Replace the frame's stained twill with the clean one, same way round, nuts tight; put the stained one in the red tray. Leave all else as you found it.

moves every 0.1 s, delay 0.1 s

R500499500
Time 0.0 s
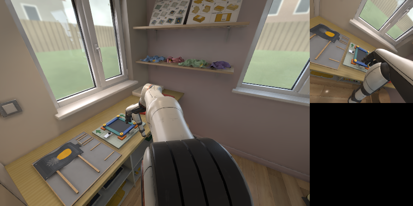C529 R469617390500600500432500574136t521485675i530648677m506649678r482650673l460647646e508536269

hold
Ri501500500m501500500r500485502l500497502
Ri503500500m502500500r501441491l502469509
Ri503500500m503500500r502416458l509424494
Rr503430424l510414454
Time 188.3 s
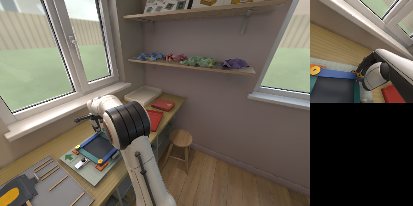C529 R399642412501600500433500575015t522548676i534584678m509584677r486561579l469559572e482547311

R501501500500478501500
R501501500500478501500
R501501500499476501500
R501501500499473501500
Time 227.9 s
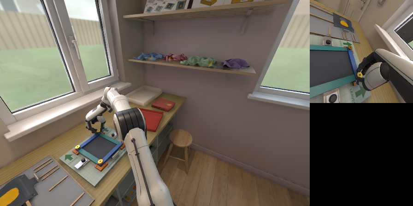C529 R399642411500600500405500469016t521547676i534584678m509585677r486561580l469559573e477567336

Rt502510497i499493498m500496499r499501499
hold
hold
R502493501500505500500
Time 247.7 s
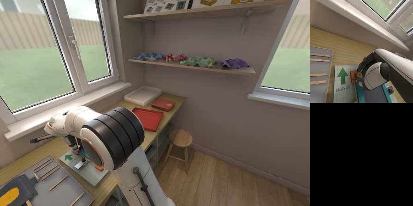C529 R380644377501600500449501586016t521547676i533585677m509584677r486559581l469559573e480542296

R501498500500479501500
R501498500500480501500
R502498501500480501500
R502498501500481501500
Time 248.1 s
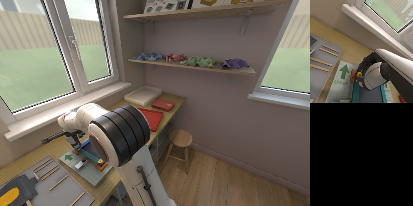C529 R380644377501600501425500566016t521547676i533585677m509584677r486560580l469560572e482542297

R502498501499481501500
R501498500499481501500
R501498500499479501500
R501498500499477501500
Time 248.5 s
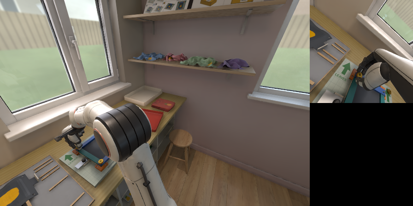C529 R381644377501600501411500545016t521547676i533585677m509584677r486560580l469560572e482542300

R501498500499476501500
R501498500499476501500
R501498500499472500500
R501498500499466500500
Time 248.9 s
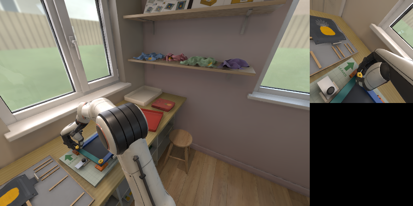C529 R381643377500600501400500509016t521547676i533585677m509584677r486560580l469560572e480545306

R501499500499462501500
R501499500499460501500
R501498500498459500500
R501499500498460499500
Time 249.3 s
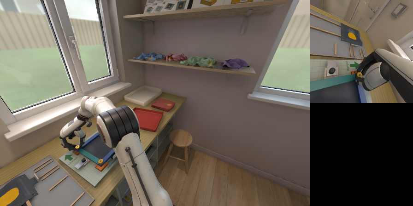C529 R380643377499600502412500453016t521547676i533585677m509584677r486560580l469560572e473554318

R501499500499462499500
R501499500499465499500
R501499499498471499500t499515495i499492498r500501499
R501499499498485498500
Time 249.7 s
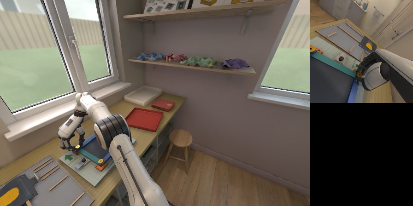C529 R381643378498600501453500412016t521547676i533585677m509584677r486560580l469560572e460574331

hold
R501499499500500499500t500514496i499494498m500494498
Rt500510497i499496498m500495498
hold
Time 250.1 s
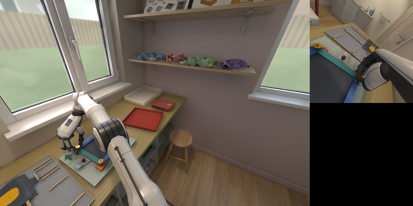C529 R381643377500600500456500410016t520547676i533584678m509584677r486561579l469560572e459576332

Rt500506498i500497499m500497499
Rt500501500i500499500m500499500
Rt500499500i500501500m500501500
Rt500499500i500502500m500502500
Rt500499500i500502500m500502500
Rt500498500i500503500m500503500
Rt500496500i500505501m500506500r500498503l501498503
Rt501497500m500505500r500499505l500498505
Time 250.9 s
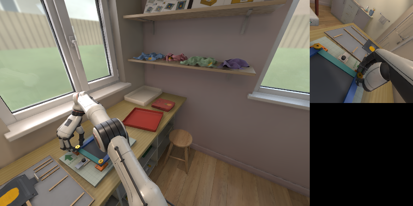C529 R381643377500600500456500410022t520544676i533587677m509587678r486561579l469560572e459576332

Rr500496507l501497508
Ri500501500r500498508l501498507
Ri500501500r500500506l500500504
Rr500500506l501500502
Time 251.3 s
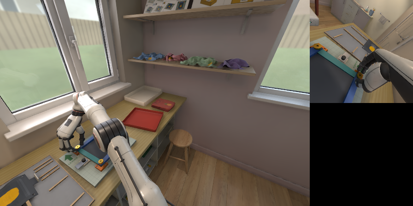C529 R381643377500600500456500410029t521541676i534591678m509592678r486557587l469556580e459576332

R501499500500505500500r500500503l501500502
R501499500500518500500r500500503l501499503
R501499500500529500500r500500502
R502498499500534501500
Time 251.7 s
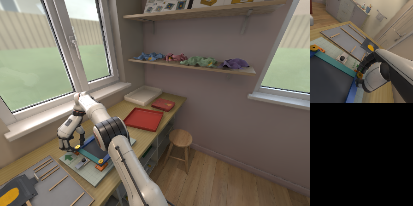C529 R381643377501600500441500419030t521541676i534592678m509592678r486558593l470556583e463568329

R502498499501537501500t501500500
R502498500501540501500
R501498500502541502500
R501498500502540502500
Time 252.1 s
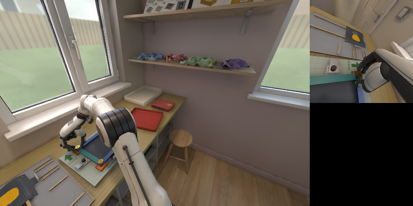C529 R380643378501600499406501465030t521541676i534592678m509592678r486557594l470556584e474553316

R502498499502538501500
R502498499502532501500
R501498499502527501500
R501498499501524500500
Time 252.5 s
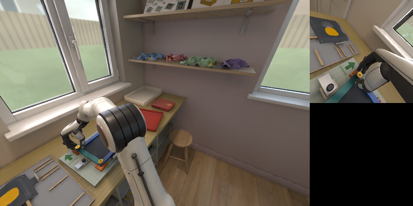C529 R381643378500600499401500517030t521541676i534592678m509592678r486557594l470556584e480545305

R500498499501524500500
R500498499502522500500
R500499498502520500500
R500498499501519500500
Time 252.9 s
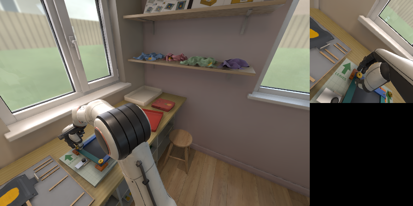C529 R381643378500600499413500550030t521541676i534592678m509592678r486557594l470556584e482542300

R501499499501519500500
R501498499501519500500
R501498499501520499500
R500499499501521499500
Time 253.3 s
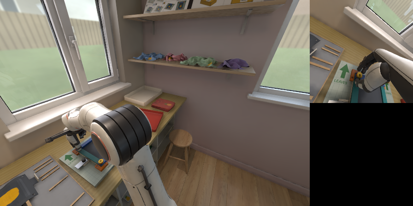C529 R381643377499600499429500570030t521541676i534592678m509592678r486557594l470556584e482542297

R500499499501521499500
R500499500501521499500
R500498500501523499500
R501499500501530499500
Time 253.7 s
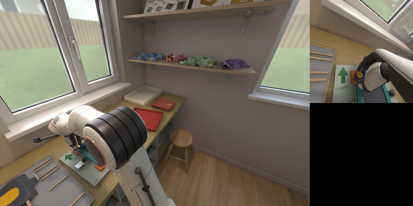C529 R380643377500600499455500589030t521541676i534592678m509592678r486557594l470556584e479542296

R501499500501538499500
R500499500501542499500
R500499500501544499500
R500500500500543499500
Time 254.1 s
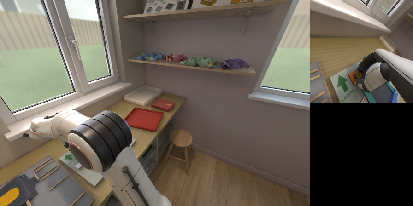C529 R381643378499600500508500600030t521541676i534592678m509592678r486557594l470556584e470547297

R501500499500542498500
R501500499500542498500
R501500500500538499500
R501500501499533499500
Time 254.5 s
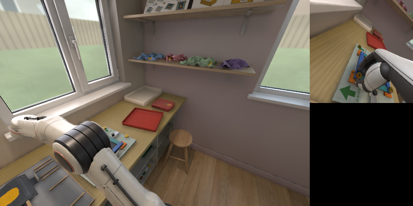C529 R381643378499600501572500570030t521541676i534592678m509592678r486557594l470556584e450563305

R502500500499531499500
R502501500499526499500
R501501499499513500500
hold
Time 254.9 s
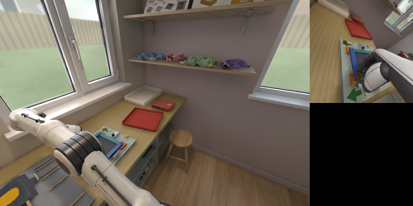C529 R381643378500600500594500535030t521541676i534592678m509592678r486557594l470556584e442576312

R502499500500500500500
hold
Rt500504500i500495500m500496500
Ri500494500
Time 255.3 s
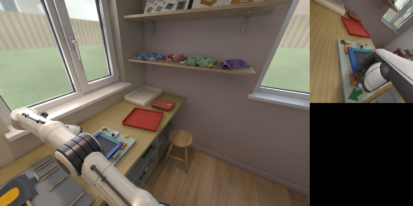C529 R381643378500600500594500535030t521541676i534592678m509592678r486557594l470556584e442576312

Rt500504500i500494500m500495500
Rt500499500i500495500m500495500
Rm500495500
Rt500503499i500498499m500500499r500500499
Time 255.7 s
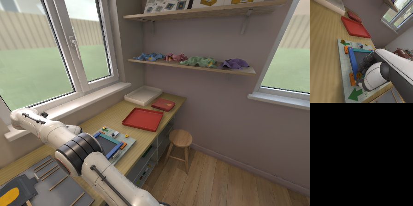C529 R381643378500600500594500535021t522543677i534585679m509585678r486557594l470556584e442576312

Rt500508498i499497498m500499498r500500497l500500498
Rt500509498i499497498r500500496l501501496
Ri499496499r500500496
R502499500t501508498r500500496l501501496
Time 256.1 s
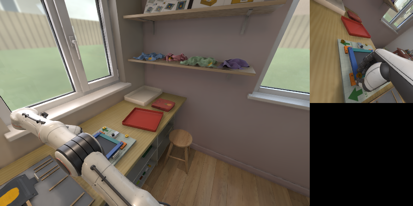C529 R381643378500600500594500535019t521545676i533584678m509585676r486557590l470556581e442576312

R502499500500495500500t501509498i499495499m500497500r500500496l501501497
R502499500500483500500t501511497i499494498m500497499r500500496l501501497
R502499499500473500500t501513497i499493498m500496499r500501496l500501497
R501499499500469500500t501514496i499492497m500496498r500501496l500501497
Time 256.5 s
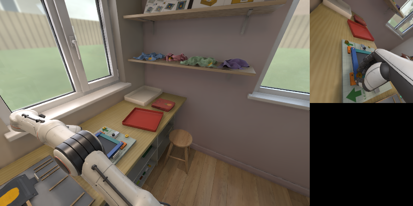C529 R381643378501600500584499555017t522545676i533584678m509584676r486557586l470558577e447568308

R501499499500465501500t501516496m500495498r499501496l500501497
R501499499500461501500i498491497m499494498r499501496l500501497
R501498499500458501500t500516496
R501498499500456501500r500502498
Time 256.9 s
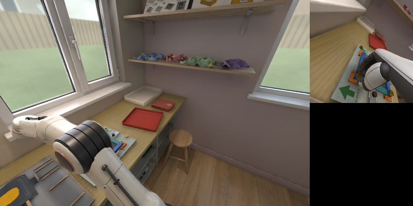C529 R381643378501600499540500592016t522546676i533584678m508583677r486558581l469559573e460553300

R501499499500455502500
R501499499500454502500
R502499498500455502500r499502499
R502499498500464502500
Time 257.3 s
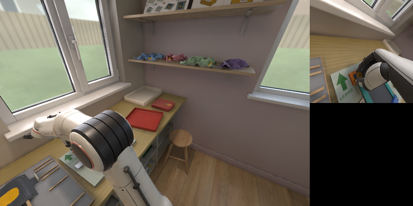C529 R380643378501600499473501596016t522547676i533584678m508583677r486560580l469559573e476544296

R502499499501474502500
R501499500500478502500
R502499500500478501500
R502499500500478501500
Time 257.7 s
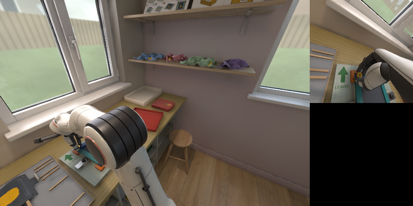C529 R380643378501600500440500580016t522547676i533584678m508583677r485561580l469559573e481542296

R502499500500480501500
R502499501499481501500
R502499501499481501500
R502499500500480501500
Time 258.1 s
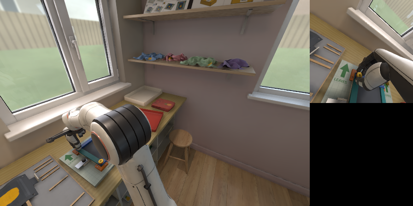C529 R381643378501600500419501558016t522547676i533584678m508583677r485561580l469559573e482542299

R501499500500480501500
R501499500499479501500
R501499500499477501500
R501499500499476501500
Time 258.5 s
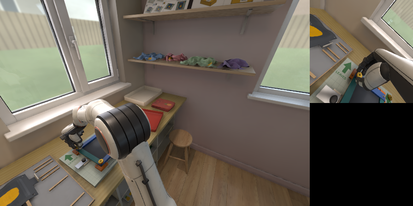C529 R381643378500600501404500529016t522547676i533584678m508584677r485561580l469559573e481544303

R501499500499474501500t499515495i499490497
R501499500499470500500
R501500500499464500500
R501500500499461500500
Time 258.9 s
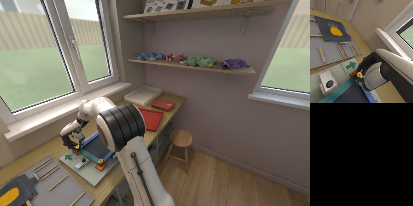C529 R380643378500600501401500484016t521547676i534584678m508584677r485561580l469559573e476550313

R501500500499460500500
R501500500498460500500
R501500500498461500500
R501500499499463499500
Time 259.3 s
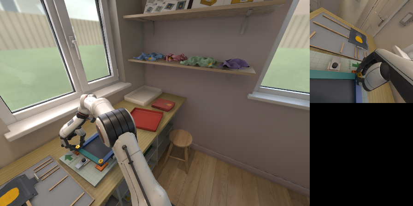C529 R381643378499600501423500436016t520547676i534584678m508584677r485561580l469559573e469559323

R501500499499466499500
R501500499498476499500
hold
hold
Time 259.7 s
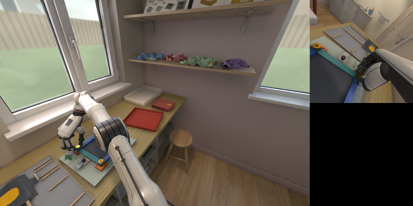C529 R381643378499600500456499410016t520547676i534583678m508584677r485561580l469559573e459576332

R501500499500500499500t501511497i498494498m501495498
Rt501505499i499497499m500498499
Rt501500500i500501500m499500500
Rt500499500m499501500
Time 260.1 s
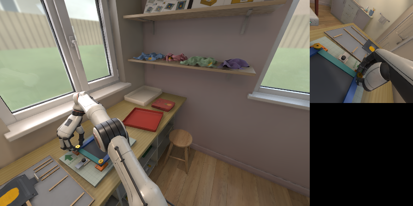C529 R381643378500600500456500410019t520545676i534585678m507585677r485561580l469559573e459576332

Rt500499500i500502500m500502500
Rt500498500i500502500m500503500
Rt500497500i500504500m500504500
Rt501495500i500506500m501506501r501497504l501497504
Rt501495500r501496506l501496505
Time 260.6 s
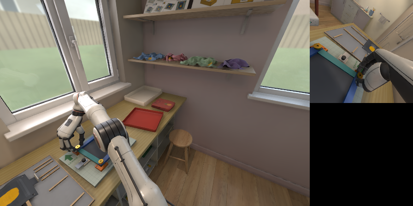C529 R381643378500600500456500410026t520542676i534589678m508589677r486560581l469558573e459576332

Rt501496500r500498509l501498507
Rt501497500r500499505l500499504
Rr500500503l500500503
Rt501499501r500500503l500500502
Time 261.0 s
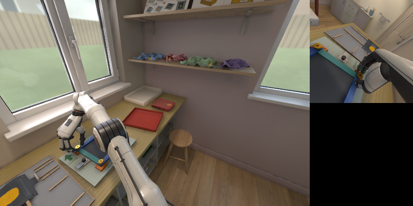C529 R381643378500600500456500410032t521538676i534592678m509592678r486558588l469556580e459576332

R501499500500510500500r500500503l501500502
R501499500500523500500t501501501r500500503l501500502
R502499499500531500500r500500503l501500503
R501499499501536501500
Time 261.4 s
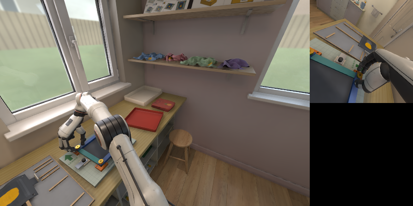C529 R381643378501600500437500422033t521538677i534592678m509592678r486557592l470555582e462571330

R501499500501539501500t500501500
R502498500501541502500
R502498499501540502500t500501499
R502498499502540501500
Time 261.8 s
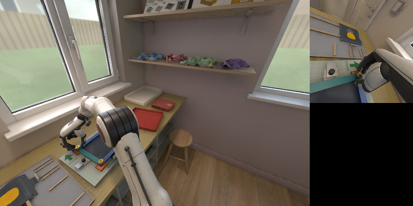C529 R380643377501600499403501477031t522539677i534592678m509592678r486558594l470555584e475551315

R501498500502536501500t500501500
R501497499502531501500
R501498499502526501500
R501499499502524500500
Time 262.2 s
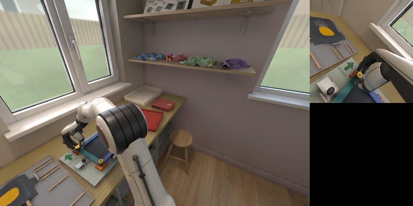C529 R381643378500600499403500525030t522540677i534592678m509592678r486558594l470555584e481544305

R501499499501523500500
R500498499501522500500
R501498499501520500500
R500498499501519500500
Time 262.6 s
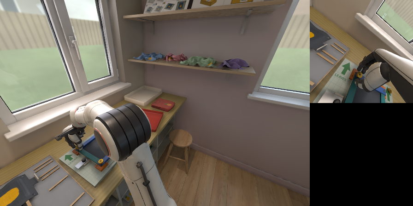C529 R381644378500600499417501556030t522540677i534592678m509592678r486558594l470555584e482542299

R500498499501519500500
R500498499502519500500
R501498499501520500500
R501499499501521499500
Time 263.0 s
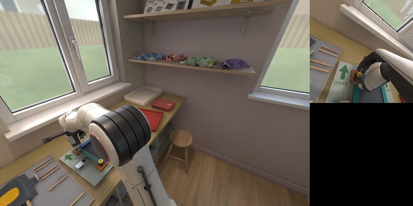C529 R381643378499600499437500578030t522540677i534592678m509592678r486558594l470555584e482542296

R500499499501521499500
R500499499501521499500
R501498500501525499500
R500498500501533499500
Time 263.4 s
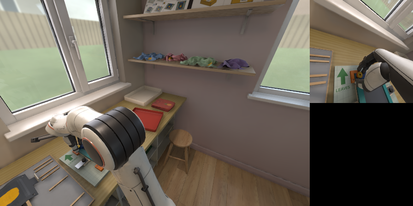C529 R381643377500600499462500593030t522540677i534592678m509592678r486558594l470555584e479542296

R500499500501540499500
R500499500501543499500
R501500500500544499500
R501500500500544499500
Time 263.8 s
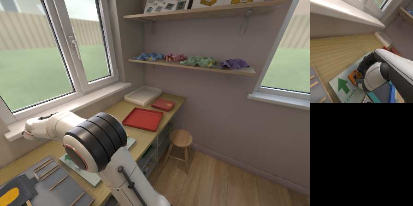C529 R381643378499600500530500595030t522540677i534592678m509592678r486558594l470555584e464550299

R501500500500542498500
R501500499500541498500
R501500499500537499500
R501500500499533499500
